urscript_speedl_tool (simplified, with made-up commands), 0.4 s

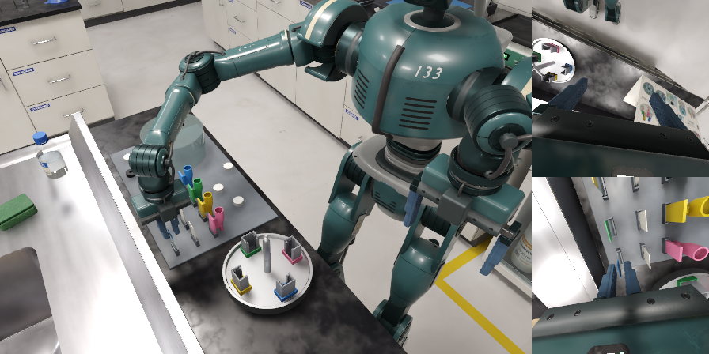R -239 715 608, 1 100 0, 85 -1 53, 15. L 248 472 374, 0 100 0, 68 0 -73, 110. Base. Camera 797, -2 67 74, 100 3 0

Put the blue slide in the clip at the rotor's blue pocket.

right: speedl(in_tool([0.000, 0.000, 0.000, 0.00, 0.00, 0.00]), a=5)
right: rq_move(255)
left: speedl(in_tool([0.000, 0.000, 0.000, 0.00, 0.00, 0.00]), a=5)
left: rq_move(0)
set_base([0.000, 0.000, 0.000])
